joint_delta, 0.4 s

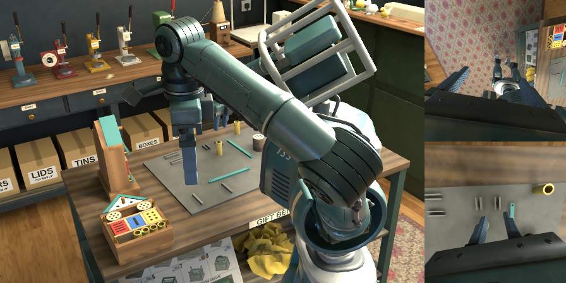R joints 48 110 -84 74 -67 51 12, 204 -748 106, 13 -14 -98, -79 -61 -1, 35. L joints 163 41 -119 92 -38 112 -133, 327 228 535, 0 0 -100, 0 -100 0, 110. Torso joints 489. Base. Camera 319 911 935, -4 -88 -48, -100 8 -5

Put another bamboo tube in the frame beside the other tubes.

R569445389266611525404500 B500500500
